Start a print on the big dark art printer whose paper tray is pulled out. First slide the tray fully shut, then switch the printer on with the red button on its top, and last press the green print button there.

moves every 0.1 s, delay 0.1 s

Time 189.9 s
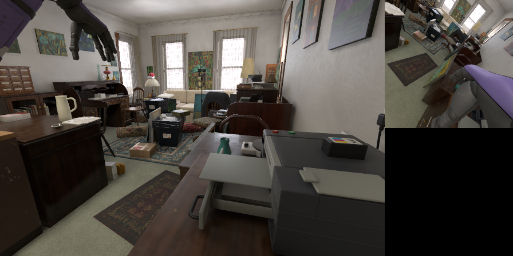C516 R423485405501600501533499594093t515490622i521603619m504605623r487605619l472601598e389502338

hold
Rt507504501i500503499m500501500
Rt534523501i501509496m500510498r500504498
Rt556553489i503523487m500522492r498514493l497504497
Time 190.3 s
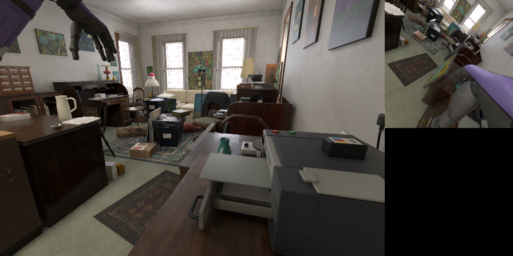C516 R423485405501600501533499594093t526496624i521607618m504608623r487606619l472601598e389502338

Rt551578469i505529479m500531485r497523486l494509493
Rt516587455i504526478m501530482r496529478l491515487
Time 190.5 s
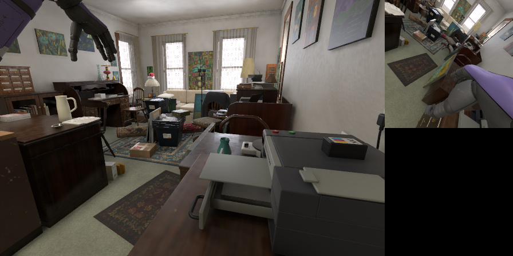C516 R423485405501600501533499594082t561523619i523619611m504621618r486614615l470604597e389502338

Rt489565461m501520486r497520483l492515485
Rt478536479i501503497m500510491l495506494
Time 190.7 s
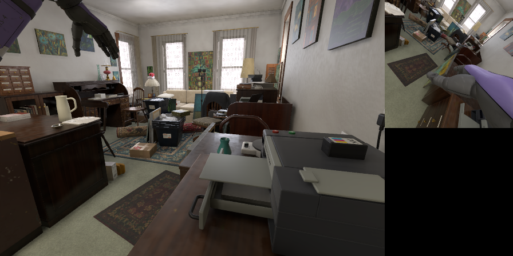C516 R423485405501600501533499594036t573590581i526638595m505643604r484636599l463616587e389502338

Rt484512495i499495505m500503497r499505494l498502498
Rt492495505i493473521m499480514r500494506
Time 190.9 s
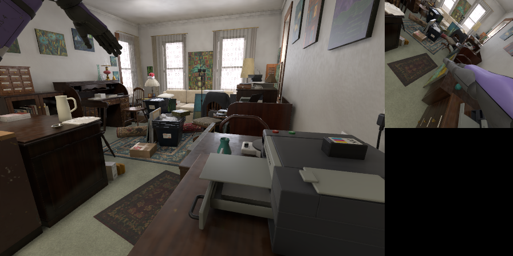C516 R423485405501600501533499594025t560602575i526637596m504646601r483639595l461618585e389502338

Rt492479512i491444527m499434521r502456523l501481514
Rt484465511i493425518m501404498r506411510l509443516
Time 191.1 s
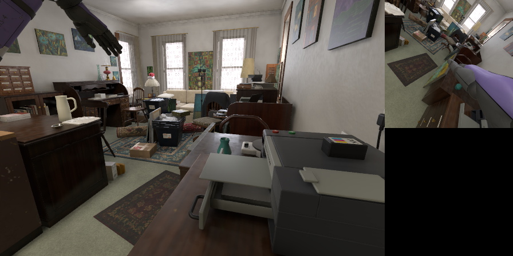C516 R423485405501600501533499594016t556599579i522623609m504635611r483635599l461617585e389502338

Rt472457501i498441506m503415469r508406478l516424496
Rt472463493i500469498l516436473
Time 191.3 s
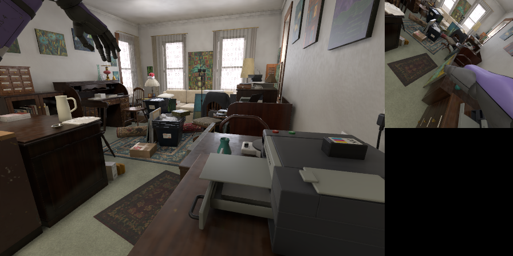C516 R423485405501600501533499594000t541570587i517564623m504552608r488556610l466564602e389502338

Rt481476495m503487484r503477475l514470474
Rt491489497m500496493r501495492l508492485
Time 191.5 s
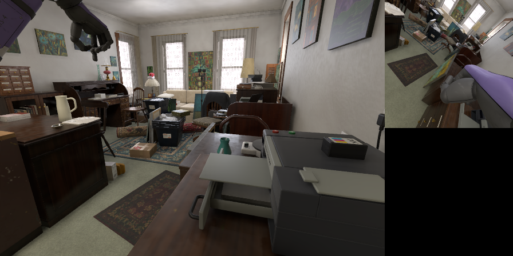C516 R423485405501600501533499594000t525549583i517556621m507538590r491534586l479535578e389502338

Rt497498498i500498499r500497492l503498494
R502503498502501499500t498498499i501494498m500498497l502499495
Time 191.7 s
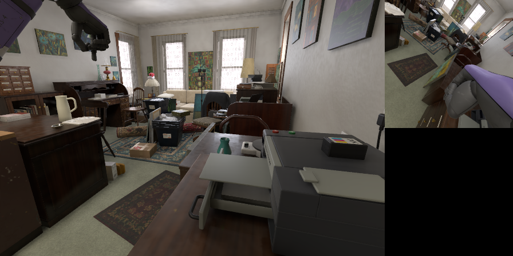C516 R423485405501600501533499594000t523546582i517555621m507537589r491533585l480533575e389502338

R504507495506502497500t499499499l500499497
R509514491509503495500t499499499
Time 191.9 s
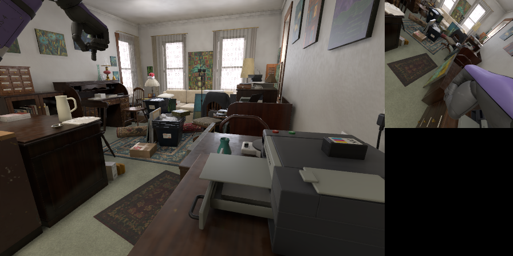C516 R424486404502600504535495594000t522545581i518551619m506536588r491532579l481532571e389505337

R513520488512505494500i500497499
R518527484514507493500
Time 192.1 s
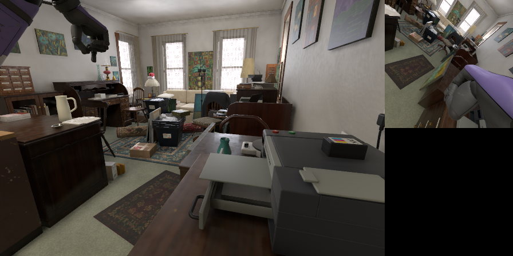C516 R425489403506599509536489593000t522545580i518550619m506536588r491532578l480532571e388513334

R521534479515509493500
R525539475515511493500
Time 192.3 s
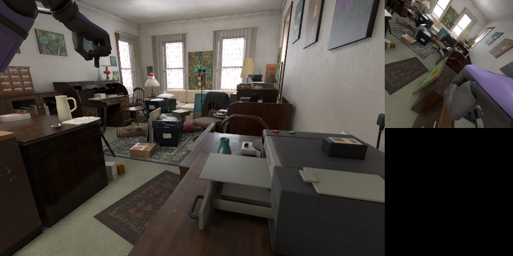C516 R429494400512597519540478589000t522545580i518548618m506536587r491532578l480532571e388524329

R528542474513512493500
R529544473511512493500
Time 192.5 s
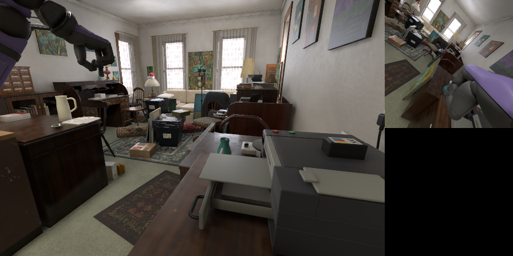C516 R435502395518594528545467583000t522545580i518548618m506536587r491532578l480532571e386536321

R530544473509512494500
R530544473507513495500
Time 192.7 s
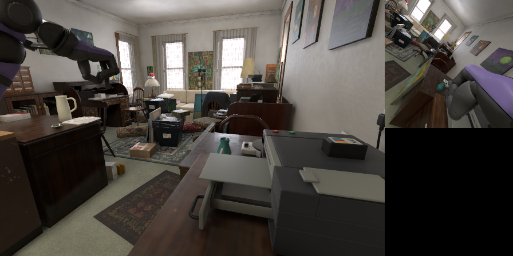C516 R441511389526591533550459576000t522545580i518548618m506536587r491532578l480532571e382545314

R530544474505513495500
R530544474504513495500
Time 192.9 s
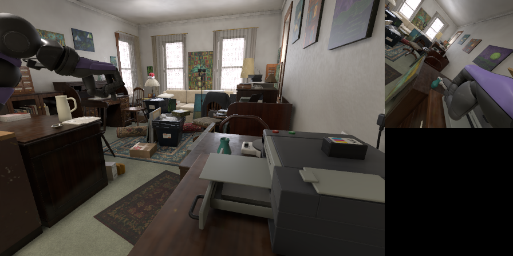C516 R448522383533588534556453568000t522545580i518548618m506536587r491532578l480532571e379552307

R531544474503513495500
R531544475502513495500
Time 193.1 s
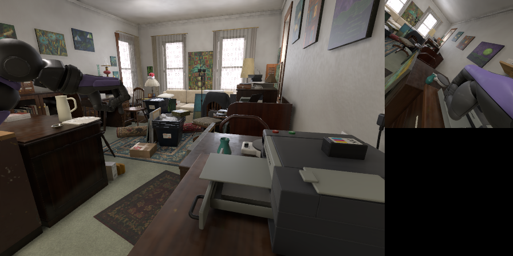C516 R452528378537587533560450563000t522545580i518548618m506536587r491532578l480532571e376557300

R530544475500513494500
R529544476499513494500
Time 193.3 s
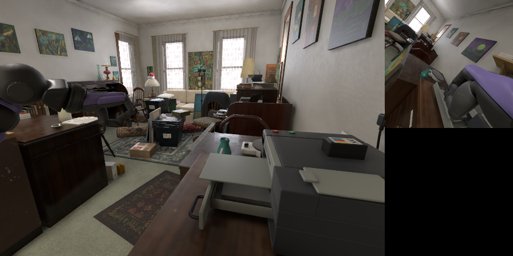C516 R460539372545584529564447555000t522545580i518548618m506536587r491532578l480532571e374561295

R530544477498512494500
R531545479497512495500
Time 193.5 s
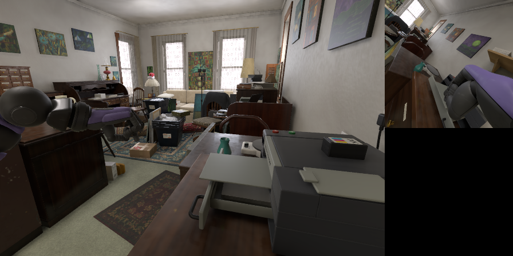C516 R465546368549583526566445552000t522545580i518548618m506536587r491532578l480532571e371563291

R531545480496512495500
R531545482495512494500
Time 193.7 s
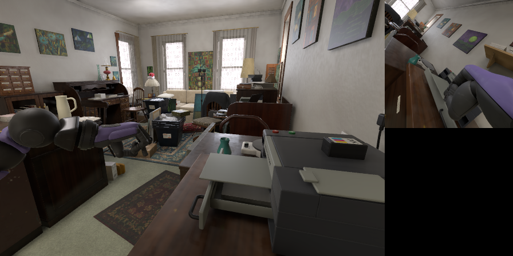C516 R473557362555582518569444547000t522545580i518548618m506536587r491532578l480532571e371564289

R531545482494511494500
R530544485493510494500
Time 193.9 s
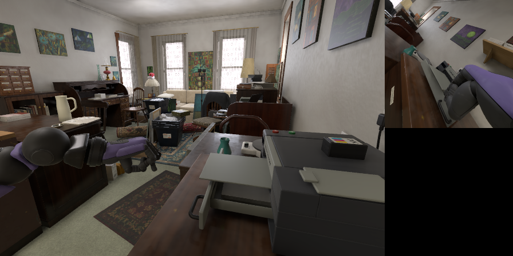C516 R478564359558581512570443544000t522545580i518548618m506536587r491532578l480532571e371564289

R528541488492509495500
R524534492492507496500
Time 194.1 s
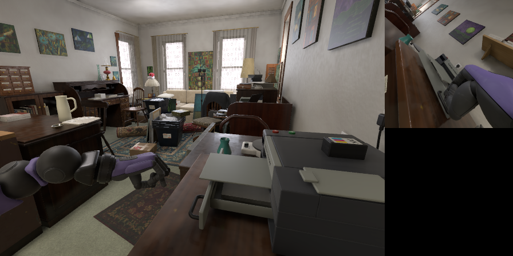C516 R484573355561579504571443542000t522545580i518548618m506536587r491532578l480532571e372564290

R519526494493506497500
R512517497495503498500
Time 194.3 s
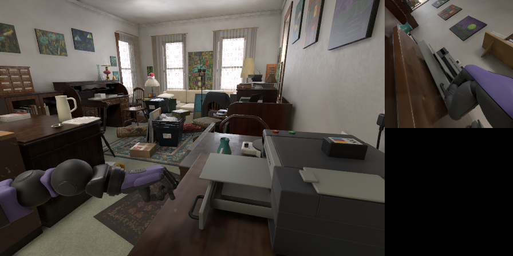C516 R489580353563577495571444542000t522545580i518548618m506536587r491532578l480532571e374562291

R505508499
hold
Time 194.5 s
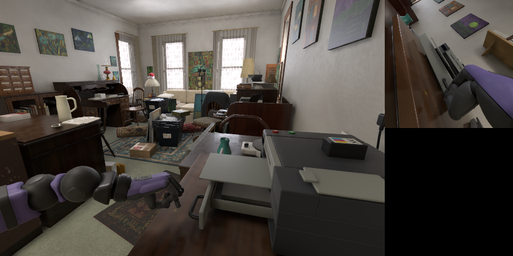C516 R491582353564577493571444542000t522545580i518548618m506536587r491532578l480532571e375561292

hold
hold
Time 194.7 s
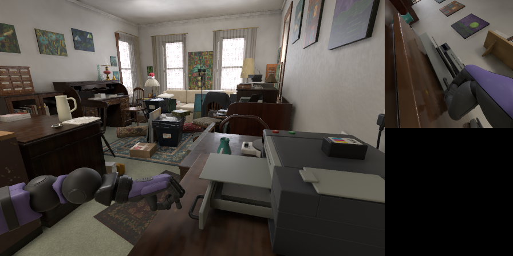C516 R491582353564576493571444542000t522545580i518548618m506536587r491532578l480532571e375562292

R507500498
R514500496
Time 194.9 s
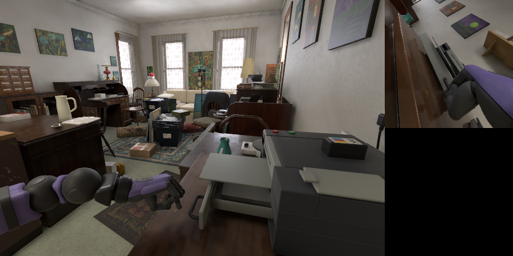C516 R492583352564577493571444542000t522545580i518548618m506536587r491532578l480532571e376561292

R520499494
R521499495
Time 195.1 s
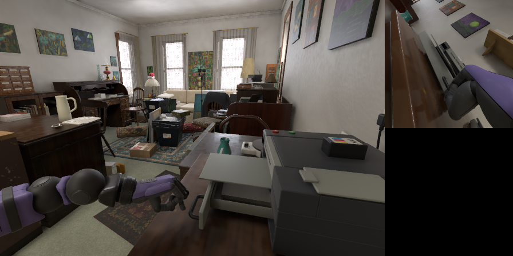C516 R495582351564576493571444542000t522545580i518548618m506536587r491532578l480532571e378560292

R524500493
R529500492
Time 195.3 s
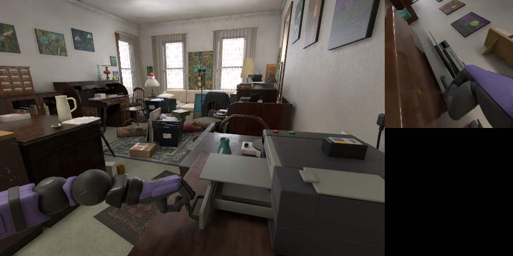C516 R499583350564577493571444543000t522545580i519545617m506536587r491532578l480532571e381559292

R538499490
R543498488i499504502
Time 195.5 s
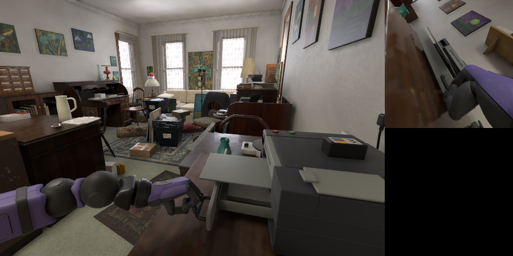C516 R508583347564577493572445543000t522545580i519544617m506536587r491532578l480532571e386556293

R545498488i499505502
R544498488i499506502
